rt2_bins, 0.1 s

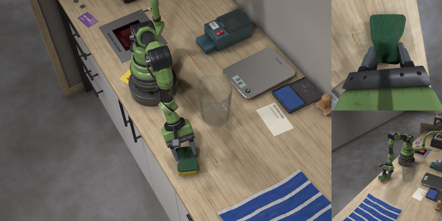R 202 -265 28, 34 -34 -88, -82 -57 -10, 51. Camera 606 -1211 1542, -27 57 -78, 95 31 -10

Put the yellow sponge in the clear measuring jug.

0 132 129 128 128 129 131 122
